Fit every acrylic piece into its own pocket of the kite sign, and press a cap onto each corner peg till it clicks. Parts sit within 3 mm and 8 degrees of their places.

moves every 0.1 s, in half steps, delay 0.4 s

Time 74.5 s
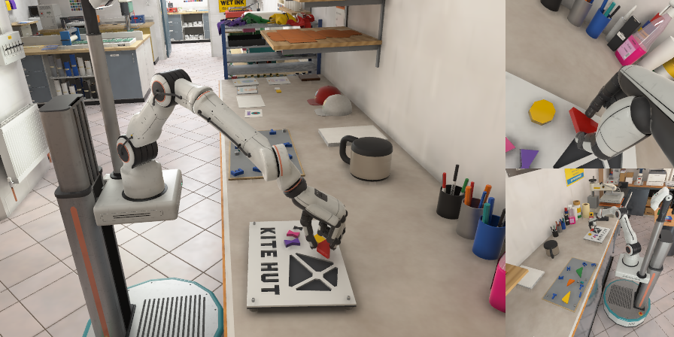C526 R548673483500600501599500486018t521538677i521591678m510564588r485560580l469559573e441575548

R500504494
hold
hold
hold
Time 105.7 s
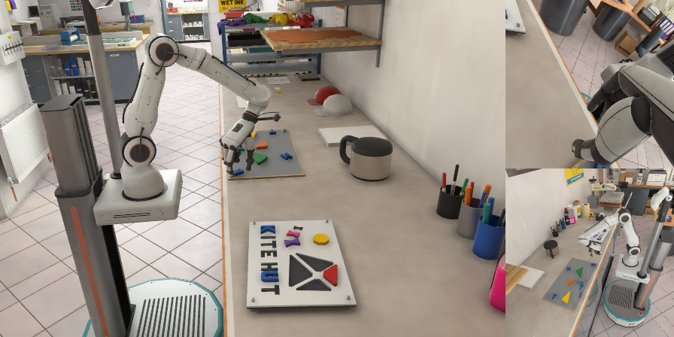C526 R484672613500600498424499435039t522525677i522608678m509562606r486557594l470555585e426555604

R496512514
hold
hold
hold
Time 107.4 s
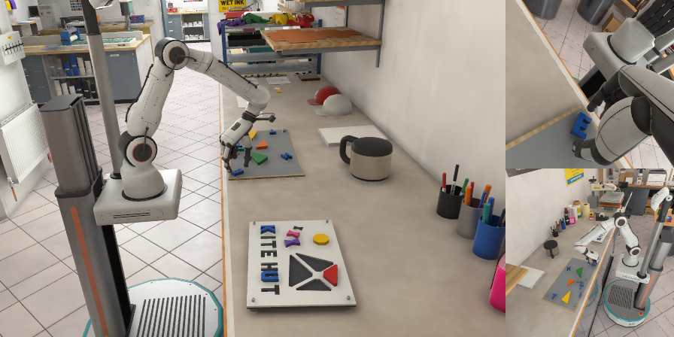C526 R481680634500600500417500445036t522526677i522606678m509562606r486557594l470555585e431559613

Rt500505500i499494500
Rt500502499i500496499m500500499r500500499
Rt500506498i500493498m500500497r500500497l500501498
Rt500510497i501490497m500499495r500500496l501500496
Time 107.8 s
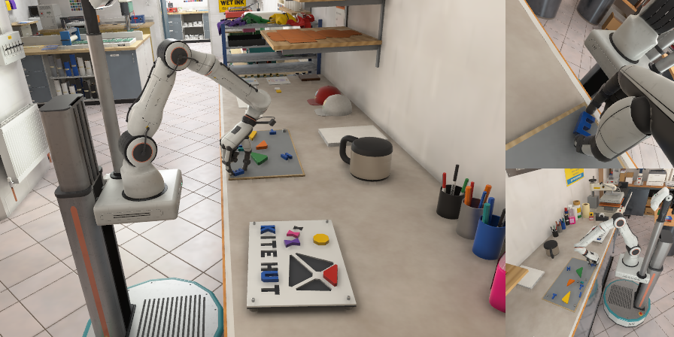C526 R481683634500600500417500445027t522533677i522600678m509562606r486557594l470555585e433560614

Rm500500495r500500496l501501496
Rt501511498i501490498m500500495r500500496l501501496
R500496496m500500496r500500496l501501496
R500484490m500500496r500501496
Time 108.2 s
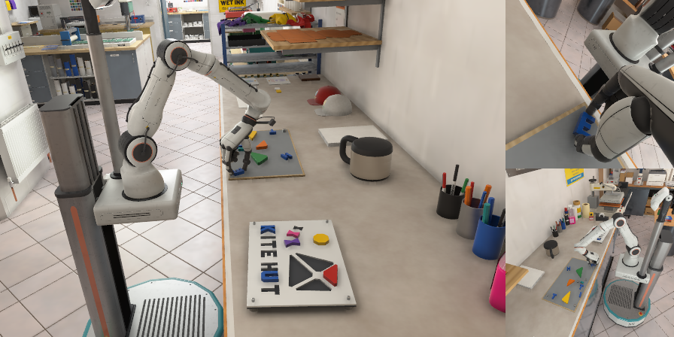C526 R481683634500600500417500445024t521534676i522597678m509562604r486557592l470556583e433560614

R502470480500496500500m500500496r500501496l500501497
R509460448500476500500m500500496r500501496l500501497
R514456416500454500500m500500496r499501496l500501497
R519464388498440500500m500501496r499501497l500501497
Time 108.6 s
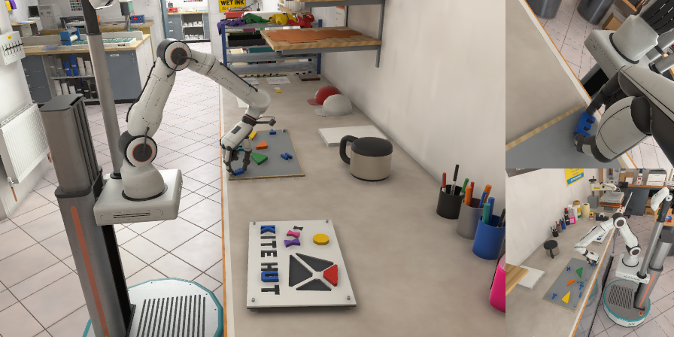C526 R481683634500600500417500445023t521534676i522597678m509562597r486557587l470557578e433560613

R523476375496434498500
R525488369496432498500m500502498r500502498l500501498
R523494369496434498500
R523498371496434498500
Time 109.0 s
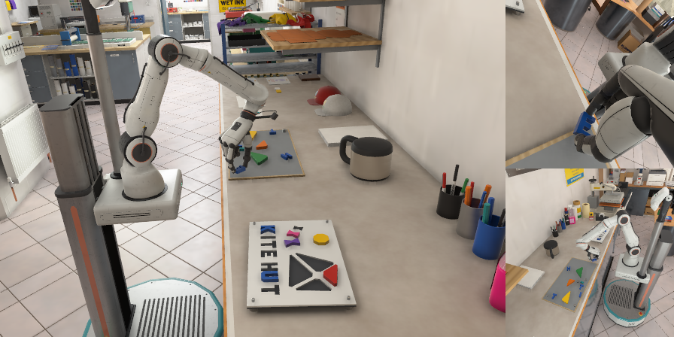C526 R484674621500600501432501427024t521534676i521597678m509562592r486558582l470558574e427556608

R523498367494432498500t500510498r499502499
R523498369494434498500
R523498371496434496500
R521496381496438496500
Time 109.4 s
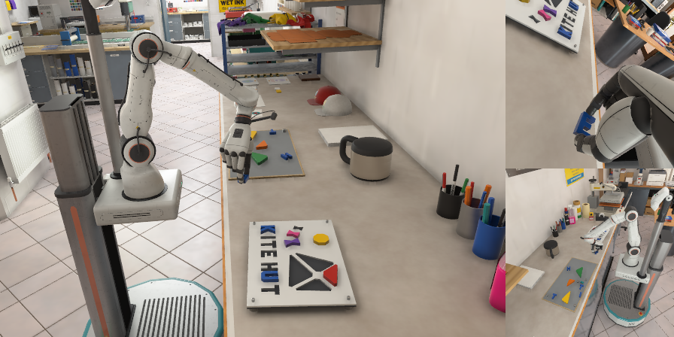C526 R489672597500600502469502405025t521534676i521597678m509564589r486560580l469559572e414550598

R519496388494442496500
R518496398494448494500
R516498406496452494500
R516498410496454496500
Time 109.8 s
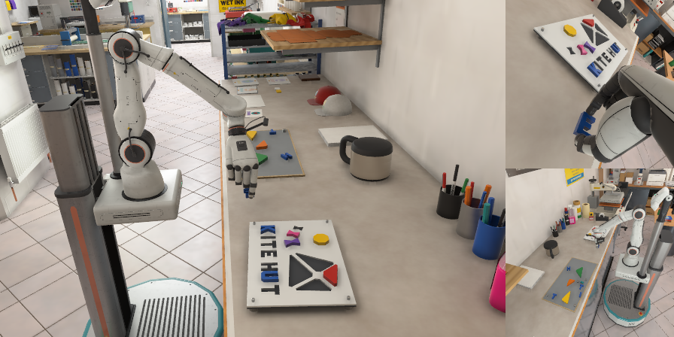C526 R495672566499600502526503403025t521534676i521597678m509564589r485561579l469559572e399548591

R512496424496462496500
R509494440496472496500
R507494452496478496500
R507496458498480496500
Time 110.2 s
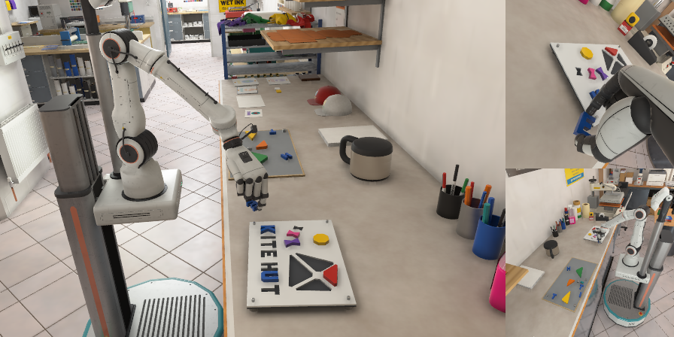C526 R499673544499600502561502421025t521534676i521597678m509564589r485561579l469559572e394548591

R507496462498484498500
R505496464498486498500
R503498468498486498500
R503498468498484498500
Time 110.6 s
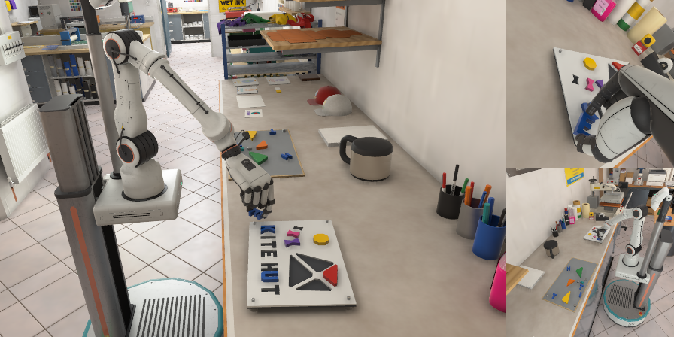C526 R501673532499600501577501436025t521534676i521597678m509564589r485561579l469559572e398548589

R503500468500484500500
R505500466500484500500
R507500464500482500500
R507500460500478498500
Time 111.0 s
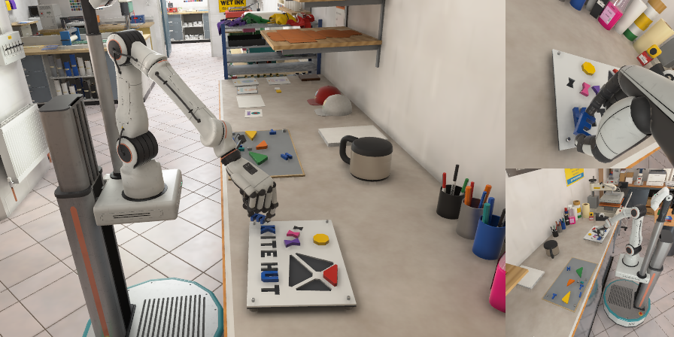C526 R503672525500600500584500445025t521534676i521597678m509564589r485561579l469559572e401548586

R507500454500476498500
R511502442498470498500
R514504432498464500500
R514508426500462500500
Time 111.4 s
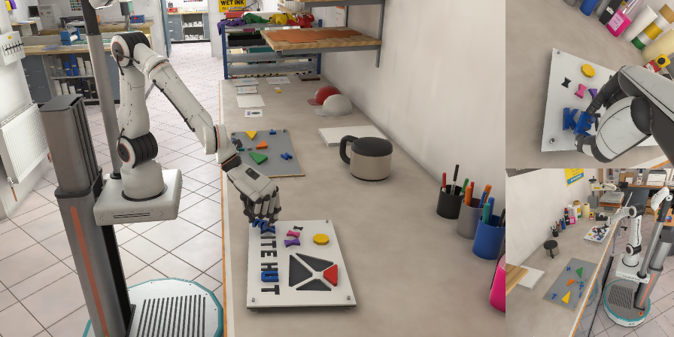C526 R504672518500600500589501455025t521534676i521597678m509564589r485561579l469559572e406549582

R512512430500462498500
R509516442500470498500
R505516464500484498500
R502512484
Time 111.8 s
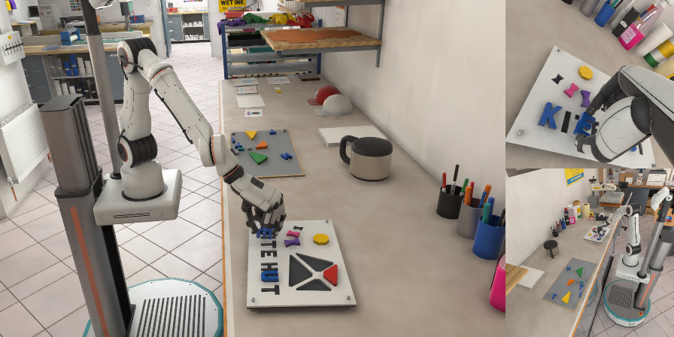C526 R507673504500600500598500480025t521534676i521597678m509564589r485561579l469559572e413552571

hold
hold
R498498502
hold
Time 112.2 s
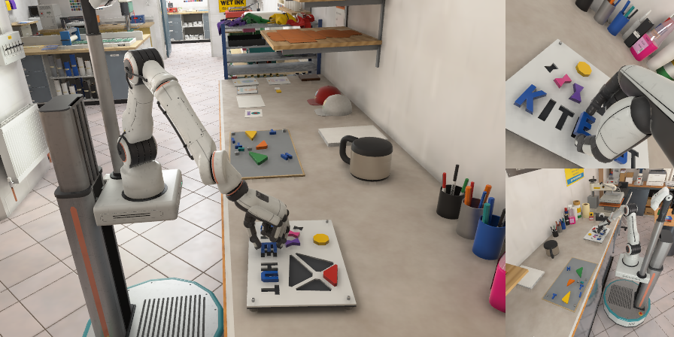C526 R509676494500600501600500498025t521534676i521597678m509564589r485561579l469559572e420559558

hold
hold
R498498504
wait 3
R498498502
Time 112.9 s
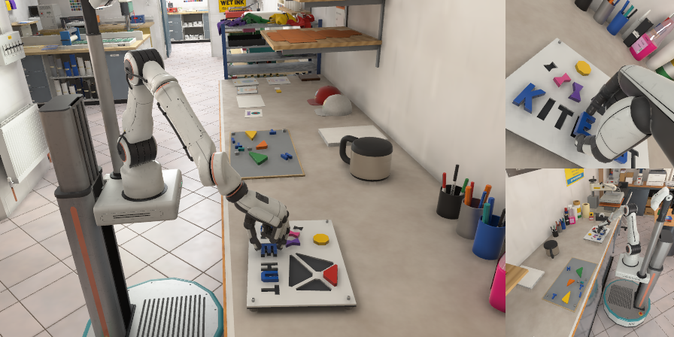C526 R509677493501600500600499498025t521534676i521597678m509564589r485561579l469559572e421559557

R496502500
R496504500
R496506500
R498506500
R498508502
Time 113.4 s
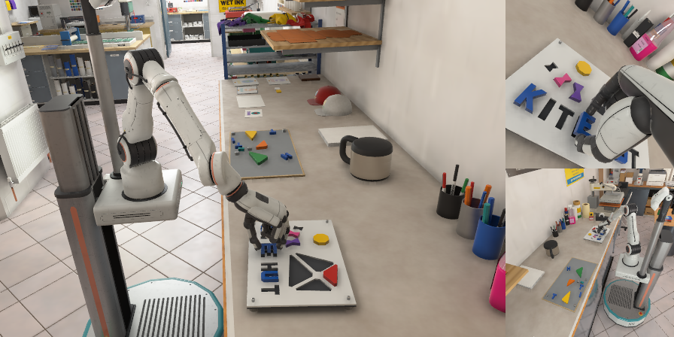C526 R509677494501600500600499498025t521534676i521597678m509564589r485561579l469559572e420559558

R500506502
R500502502
hold
hold
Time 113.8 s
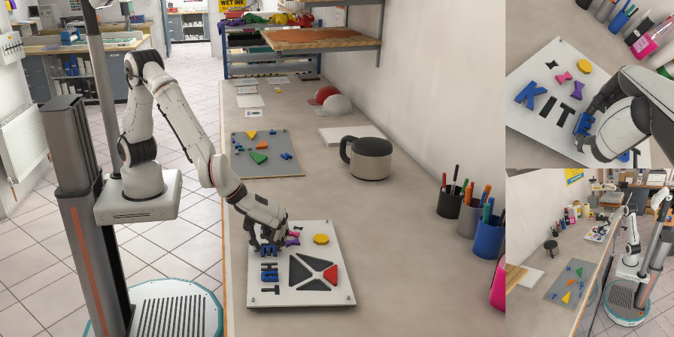C526 R508679493501600500600499498025t521534676i521597678m509564589r485561579l469559572e421559557

R498500502t500506499i501494499
Rt500501500i500499500
R498496502t500499500i500501500
R498494502t500498500i500501500
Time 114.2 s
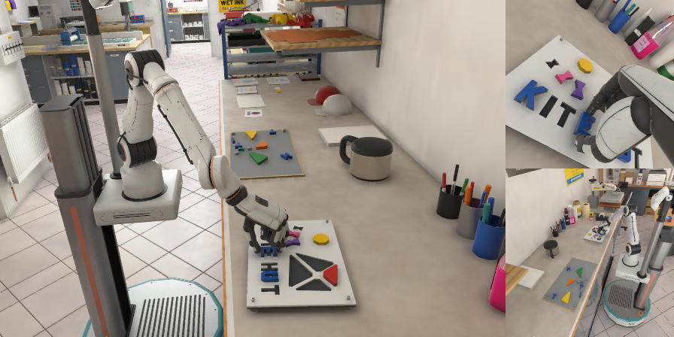C526 R509680493501600500600499498025t521535676i521597678m509564589r485561579l469559572e421559557

Rt500498500i500502500
R500496500t500497500i500502500
Rt500495500i500506500m500499505r500499502l500499502
Rm500499508r500497509l501497508
R498498502t501497500i500504500m500500508r500498506l501498505
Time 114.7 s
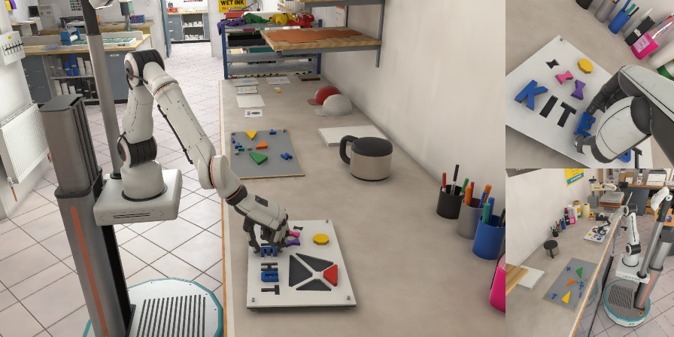C526 R508680493501600500600499498027t521533676i521599678m509564589r485561579l469559572e421559557

Rm500500508r501496506l502497505
R498494506t500505501i500495500m500498509r500499508l501499507
R498486514i500494500
R499476534t500505500r500501504
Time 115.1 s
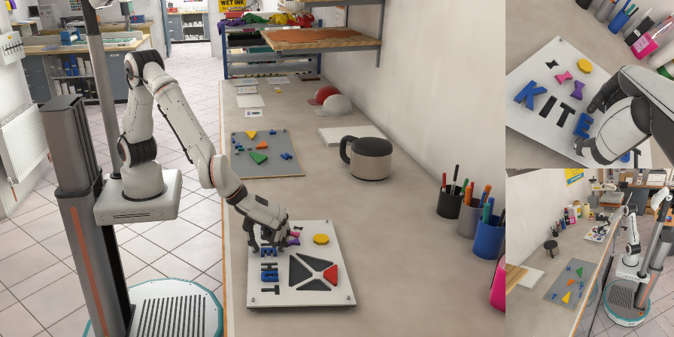C526 R509679493501600500600499498034t520528676i521604678m509563594r485559583l469558575e421559557

R496470568t501504499i501495499m499500500l501500500
R494472600t500501500i500499500m499501500l501500500
R493480622m500501500
R493490628500500502500
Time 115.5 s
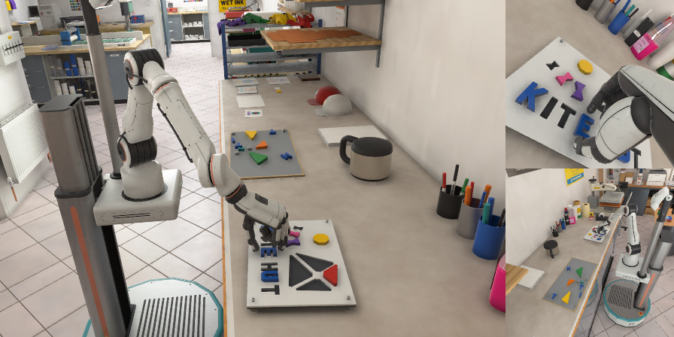C526 R508678494501600500600499498029t521531677i521601678m509561605r486557593l470555584e420559558

R491494630
R491498630502500500500
R489498630
R489500628
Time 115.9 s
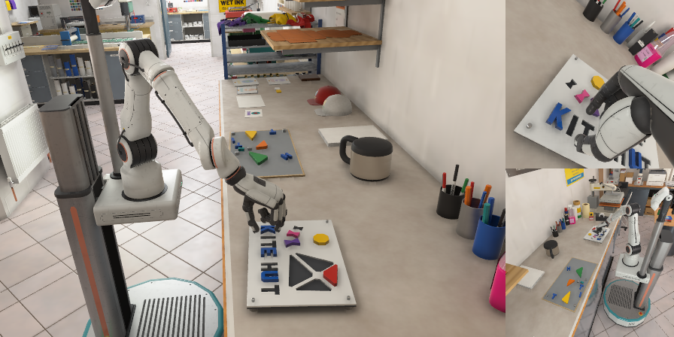C526 R508673513501600500600499498026t521534677i522600678m509562605r486557594l470556585e413552571

R489500628502500500500
R489500626
R489498614
R488498602
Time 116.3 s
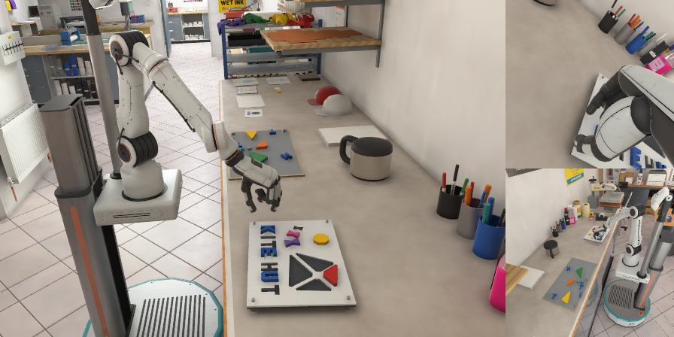C526 R506672542501600499600499497026t521533677i522600678m509562605r486557594l470556585e402549585

R490496590504500502500
R492496580
R492498574
R492498572
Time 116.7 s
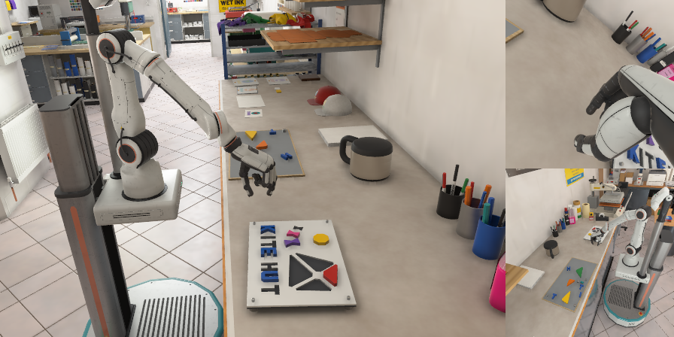C526 R504673565501600498600499496026t521533677i522600678m509562605r486557594l470556585e390548592

R492498570
R492500570504502500500
R490500572
R490500576
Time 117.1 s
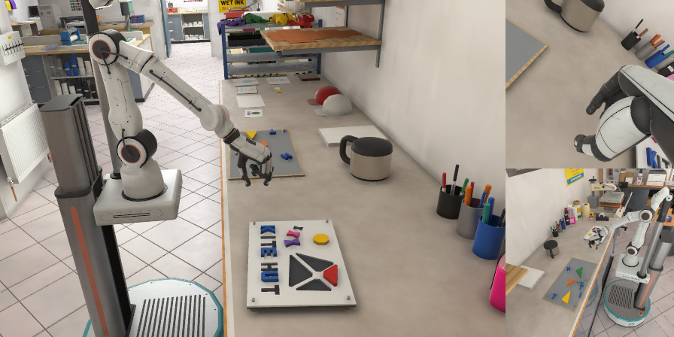C526 R501673586500600499600500496026t521533677i521600678m509562605r486557594l470556585e384549592

R488500586
R486502594
R484502604
R481502620
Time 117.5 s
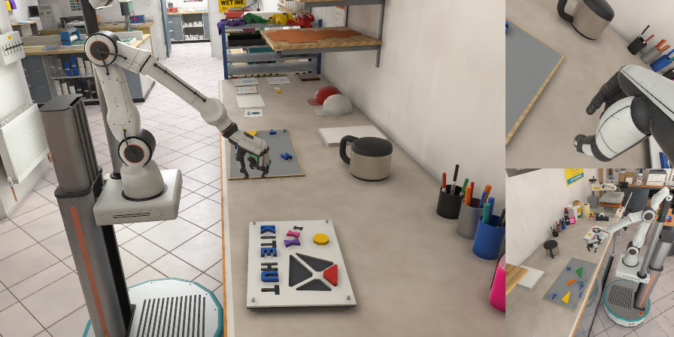C526 R499672599500600499600500496026t521533677i521600678m509562605r486557594l470556585e381549590

R477502627502500502500
R477502629
R477502627
R475502625504502502500
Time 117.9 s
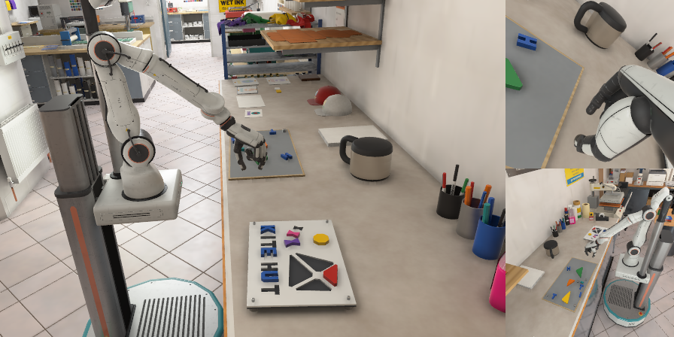C526 R497672618501600499600499495026t521533677i521600678m509562605r486557594l470556585e384549587

R475502625
R475502625
R475506621
R475512615502500504500
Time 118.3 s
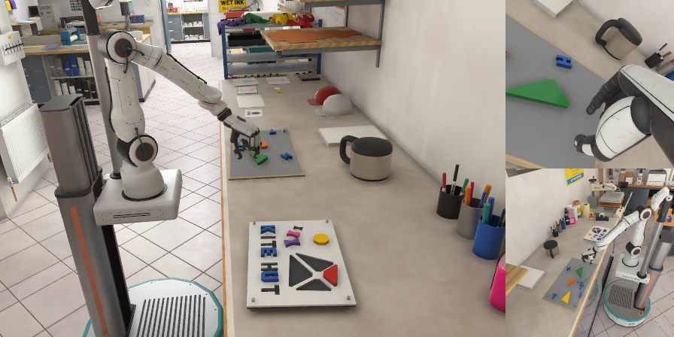C526 R492672648502600498600498495026t521533677i521600678m509562605r486557594l470556585e394548590

R478516595
R482520574
R487520548
R495516524
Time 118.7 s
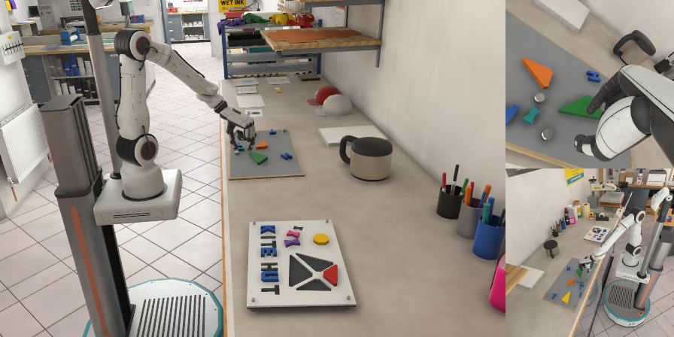C526 R486673676502600499600498493026t521533677i521600678m509562605r486557594l470556585e403549604

R498510508
hold
hold
hold
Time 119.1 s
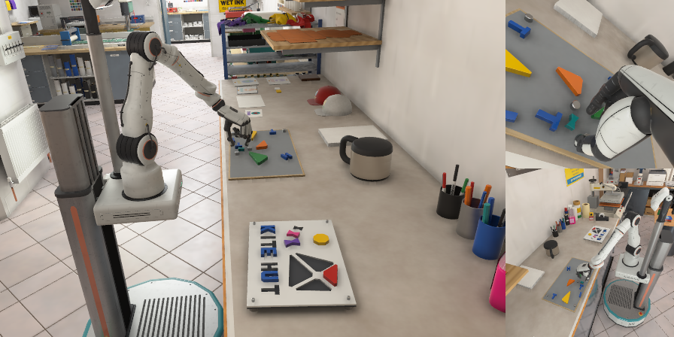C526 R482676692501600499600499493026t521533677i521600678m509562605r486557594l470556585e408553616

hold
hold
R502498494
hold
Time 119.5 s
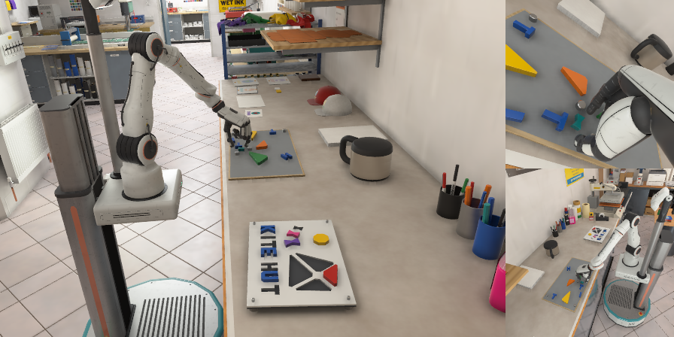C526 R482678694500600500600500493026t521533677i521600678m509562605r486557594l470556585e409553617

hold
hold
R500508498
R498518496
R498520498
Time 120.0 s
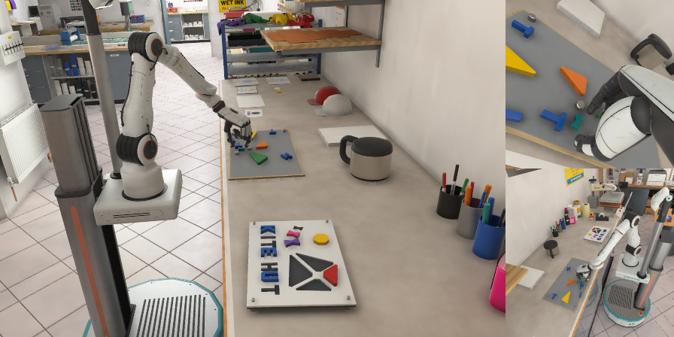C526 R482678694500600500600500493026t521533677i521600678m509562605r486557594l470556585e409553617

R500514500
R500508504
R500506508
R500502510
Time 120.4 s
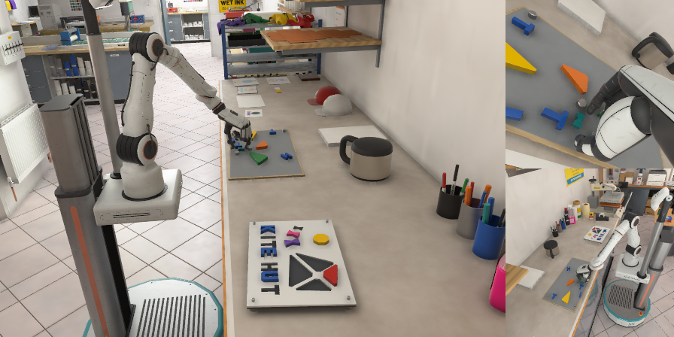C526 R482681693500600500600500493026t521533677i521600678m509562605r486557594l470556585e409554618

R500500508
R500498504
hold
hold
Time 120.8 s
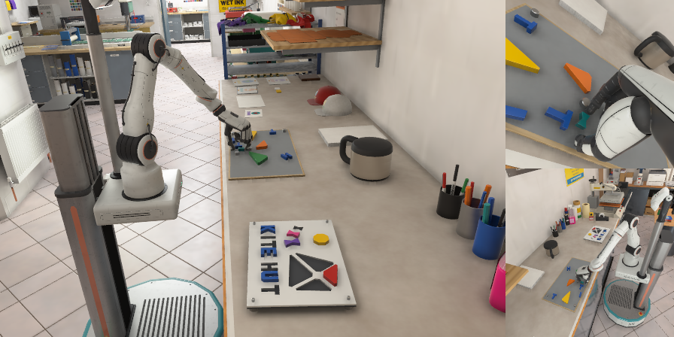C526 R482683695500600500600500493026t521533677i521600678m509562605r486557594l470556585e410555620

R502498498t500504500i500496500
R504498498t500507500i500494500
R504498498i500494500
R504498498t500506500i500493500
Rt500505500i500493500
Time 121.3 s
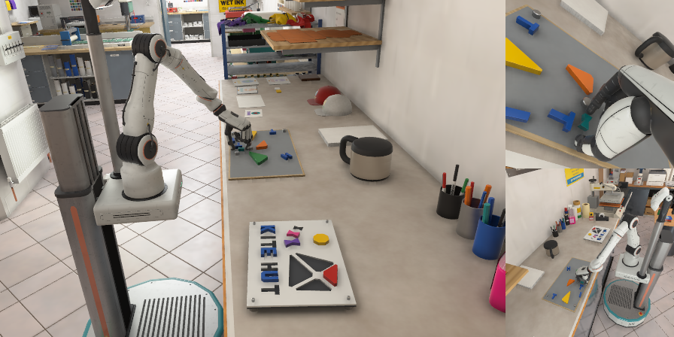C526 R482683696500600500600500493026t521533677i521600678m509562605r486557594l470556585e411555621

Rt500505500i500493500
R500498498t500506499
Rt501504498i501495498
Rt501507497i502491497m500500497r500500497l500500497
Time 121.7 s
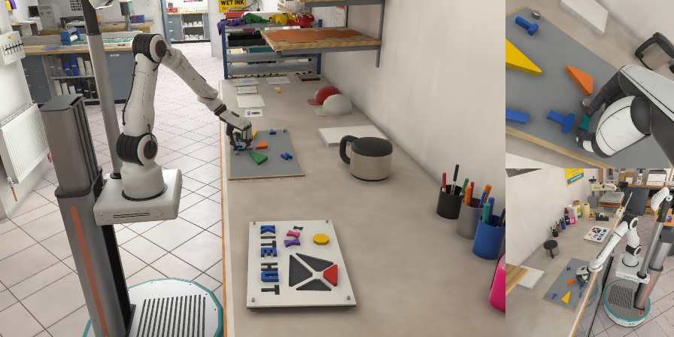C526 R483683696500600500600500493017t521540677i522594679m509562605r486557594l470556585e411555621

Rt501510497i502488496m500499495r500500496l500500496
R500496498t501511497i501490497m500500495r500500496l501500496
R502484492m500500495r500500496l501501496
R506470480m500500496r500500496
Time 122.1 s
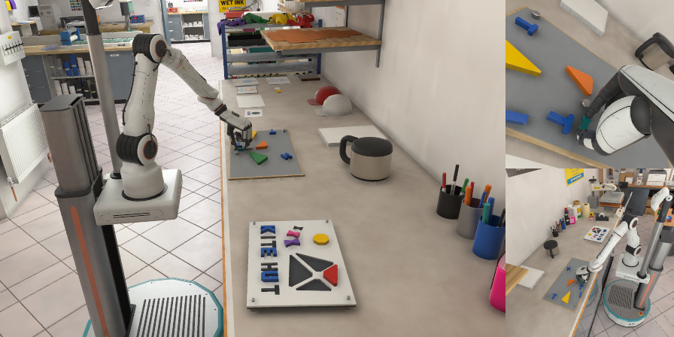C526 R483683696500600500600500493011t521544677i522589679m509562605r486557594l470556585e411555621

R513458446500502500500m500500496r500501496l500501497
R522456413500504500500m500500496r500501496l500501497
R532464389500506500500m500500496r499501496l500501497
R535476377500506500500m500500496r499501496l500501497
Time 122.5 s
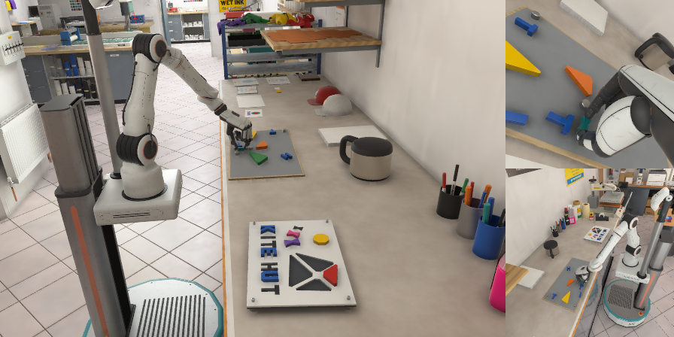C526 R484682696500600500600500494010t521543676i522587678m509562600r486557589l470556580e411555621

R535488373500506500500m500500496r499501497l500501497
R537494371498508498500
R537500369498508498500m500501497r500502498l500501499
R535500371498508498500
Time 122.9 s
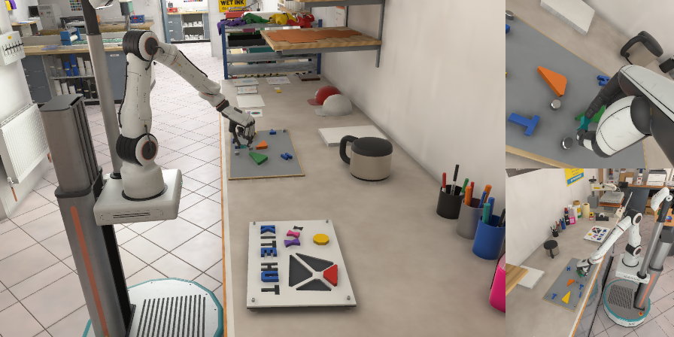C526 R487674683500600500600500491010t521543676i522588678m509562595r486558584l470557576e406550607

R535498369498508498500
R537498369498508498500
R537498369498508500500
R537498369496508498500
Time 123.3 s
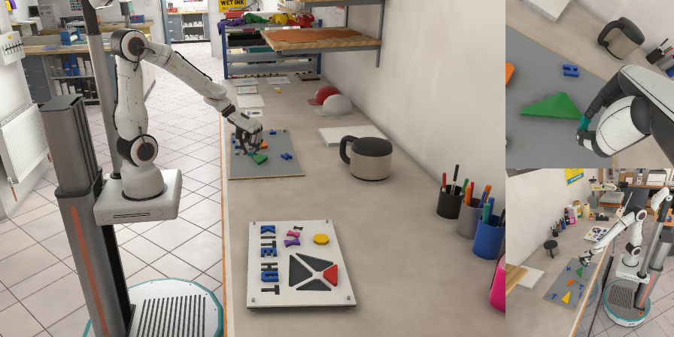C526 R495672656500600501599500487010t521543676i522588678m510562591r486559581l469559573e399548595

R537498367496508498500
R537498369496508498500
R537496369496508498500
R537496369496508498500
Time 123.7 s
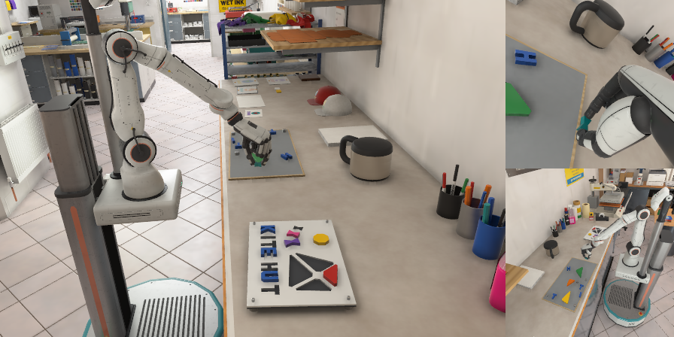C526 R503672628500600502598500482011t521544676i522588678m510563589r486560580l469559573e394548591

R537496369498508498500
R537496369498506498500
R537496369496506498500
R537496365496508498500
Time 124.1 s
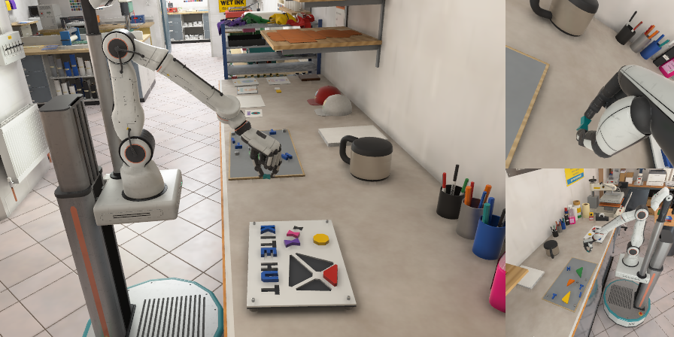C526 R512673597500600501597501476011t521544676i522588678m510563589r486560580l469559572e395548591

R537498365496508498500
R537500365496508498500
R533504373496508498500
R531508383496506498500
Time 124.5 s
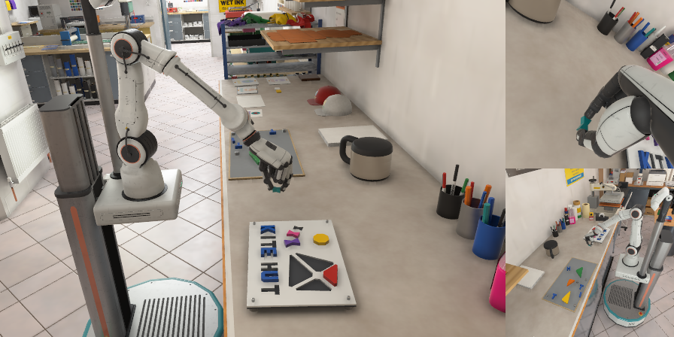C526 R520672569500600501596501472011t521544676i522588678m510563589r486560580l469559572e404549589

R526512405498506498500
R520514426
R513516452
R507514474496502498500
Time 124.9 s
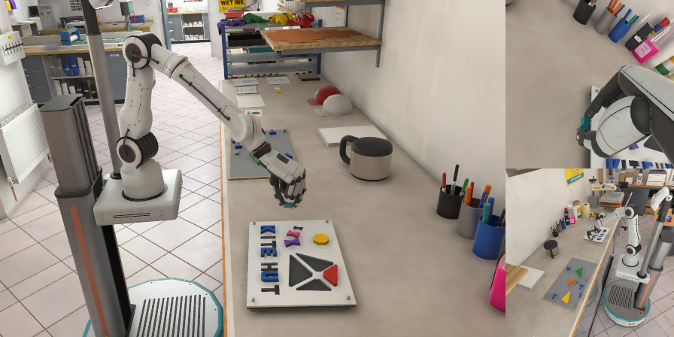C526 R528673542500600501594500467011t521544676i522588678m510563589r486560580l469559572e416551581

R502508492
hold
hold
hold
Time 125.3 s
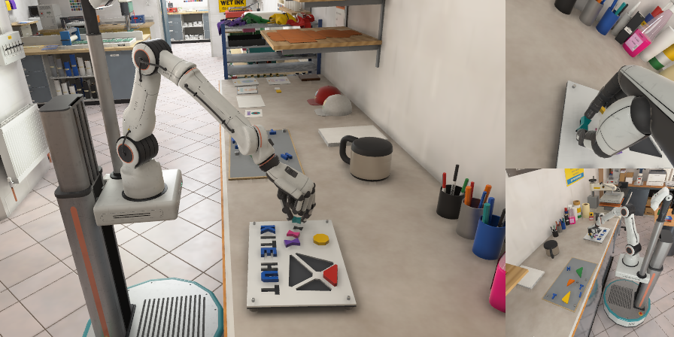C526 R533676525500600501594500465011t521544676i522588678m510563589r486560580l469559573e424555574

hold
hold
R498498504
hold
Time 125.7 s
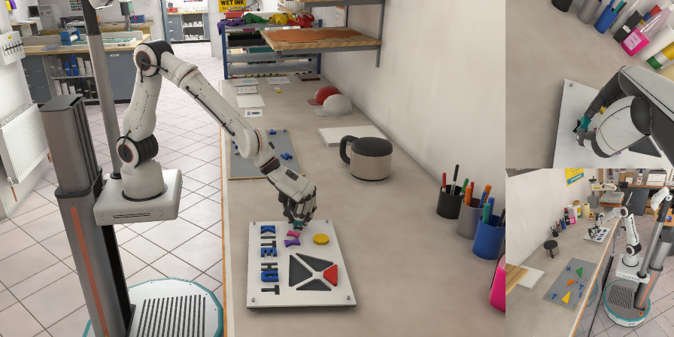C526 R533677524501600500593499464011t521544676i522588678m510563589r486560580l469559572e425555573

hold
R498498502
hold
hold
R498500500
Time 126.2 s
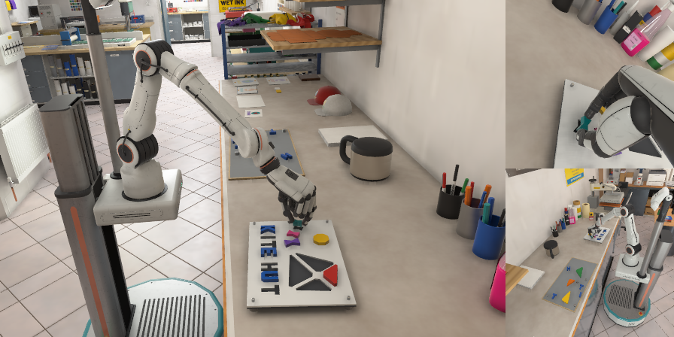C526 R533677524501600500593499464011t521544676i522588678m510563589r486560580l469559572e425555574

R498504500500498502500
R498508500
R498508500
R498506500
R498506500
R498506500
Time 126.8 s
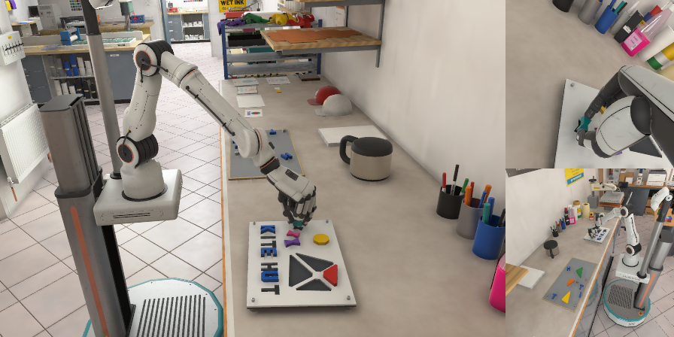C526 R533677524500600500593500464011t521544676i522588678m510563589r486560580l469559572e425555573

hold
hold
hold
R498500502t500505499i501495499
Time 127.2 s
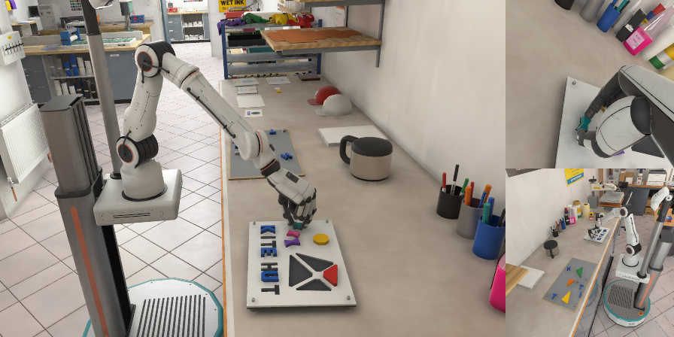C526 R533679524500600500594500465011t521544676i522588678m510563589r486560580l469559572e426556573

Rt500499500i500499500
R498498502i500501500
R498494500t500498500i500501500
Rt500498500i499502500
Rt500497500i499502500
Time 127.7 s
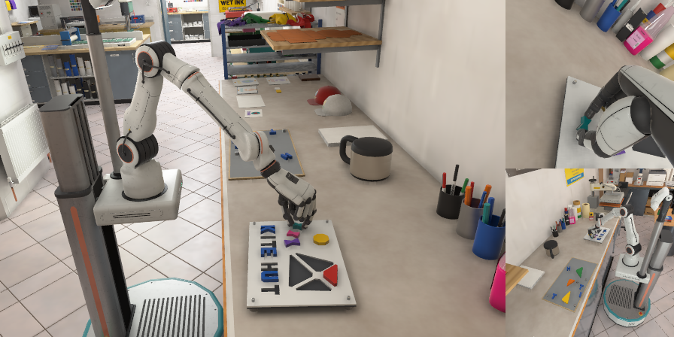C526 R533680524500600500594500465011t521544676i522588678m510563589r486560580l469559573e426556573

Rt500492500i499509499m500499506r500499502l501498503
Rt500494500r500497509l501496505
Rt500496500i500506500m499499511l501498507
Rr500499504l500499505
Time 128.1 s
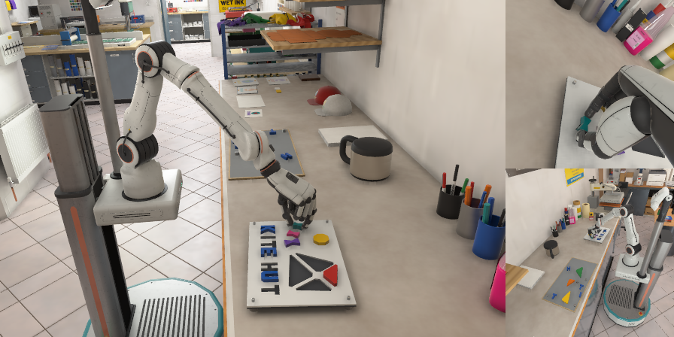C526 R533679524500600500594500465014t521542676i522590678m510563589r486560580l469559572e426556573

R498494506t500495500i500504500m499501506r500500503
R498484514t500490500i500508500m500500503r500500503l500500502
R501474530500502500500m500500503l501500502
R501474554500506500500m500500503r500500503l501500502
